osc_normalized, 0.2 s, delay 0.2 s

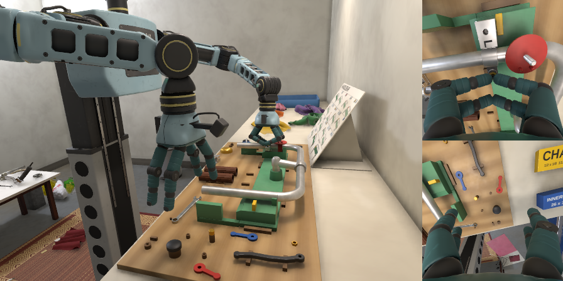R 397 -376 164, -1 0 -100, -26 -96 0, 112, tips 19 -66 131, 19 66 131, -19 66 131, -19 -66 131. L 485 150 75, -2 -12 -99, 98 -18 0, 0, tips 19 8 109, 19 -8 109, -19 -6 108, -19 6 108. Base. Camera 585 -776 364, -31 91 -26, 95 30 -6

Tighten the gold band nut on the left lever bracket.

[0.000, 0.000, 0.000, 0.000, 0.000, 0.000, -1.00, 0.000, 0.000, 0.000, 0.000, 0.000, 0.000, 0.000, 0.000, 0.000, 0.000, 0.000, 0.000, -0.031, 0.042, 0.000, -0.002, -0.008, -0.690, 1.00, 0.000, -0.007, 0.001, 0.000, 0.000, 0.000, 0.000, 0.000, 0.000, 0.000, 0.000, 0.000, 0.000, 0.000, 0.000]
